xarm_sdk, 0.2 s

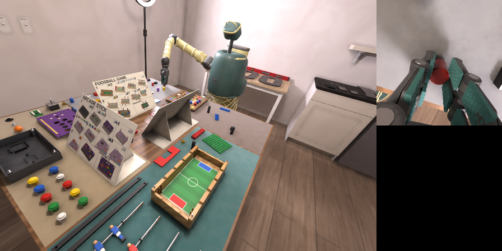R 615 -373 41, 1 1 -100, 26 -97 0, 22. Base. Camera 1702 946 667, -64 -52 -56, -69 71 13
arm.set_servo_cartesian([614.7, -373.1, 41.1, -179.7, -0.4, 15.2])
arm.set_gripper_position(165)
base.move(0.0, 0.0, 0.0)

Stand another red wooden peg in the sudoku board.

arm.set_servo_cartesian([614.4, -372.2, 66.4, -179.8, -0.5, 15.2])
arm.set_gripper_position(121)
